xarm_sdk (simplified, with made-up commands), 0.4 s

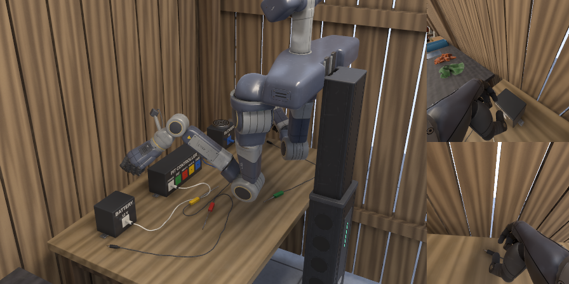R 372 -583 75, 46 -13 -88, -29 -96 -1, 12, tips 17 28 107, 17 65 108, 6 44 74, -10 40 66, -21 39 60. L 500 258 242, 43 -19 -88, -42 -91 0, 12, tips 18 -28 106, 18 -66 108, 6 -44 74, -9 -40 66, -21 -39 60. Base. Camera -475 1344 1048, 47 -77 -44, -86 -51 -1
right.set_servo_cartesian([372.4, -582.7, 74.9, -179.3, -28.4, -17.4])
right.set_gripper_position(102)
right.move_thumb(17.2, 28.1, 106.6)
right.move_index(17.4, 65.4, 107.9)
right.move_middle(6.4, 43.8, 74.2)
right.move_ring(-9.8, 40.0, 65.8)
right.move_little(-21.1, 39.4, 59.7)
left.set_servo_cartesian([500.3, 257.8, 242.1, -179.9, -27.9, -24.7])
left.set_gripper_position(102)
left.move_thumb(17.6, -28.0, 106.1)
left.move_index(17.7, -65.7, 108.0)
left.move_middle(5.8, -43.5, 74.0)
left.move_ring(-9.4, -40.3, 65.6)
left.move_little(-21.0, -38.6, 59.6)
base.move(0.0, 0.0, 0.0)

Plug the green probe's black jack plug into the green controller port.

right.set_servo_cartesian([359.1, -587.6, 72.7, -180.2, -28.2, -19.3])
right.set_gripper_position(104)
right.move_thumb(17.2, 28.0, 106.6)
right.move_index(17.2, 65.5, 107.8)
right.move_middle(6.4, 43.9, 73.6)
right.move_ring(-9.9, 40.1, 65.6)
right.move_little(-21.7, 39.5, 59.2)
left.set_servo_cartesian([500.2, 257.9, 241.7, -179.9, -27.9, -24.8])
left.set_gripper_position(105)
left.move_thumb(17.4, -27.6, 106.1)
left.move_middle(5.7, -43.7, 73.6)
left.move_ring(-9.5, -39.8, 65.4)
left.move_little(-20.8, -38.6, 59.6)
base.move(0.1, -0.1, 0.0)
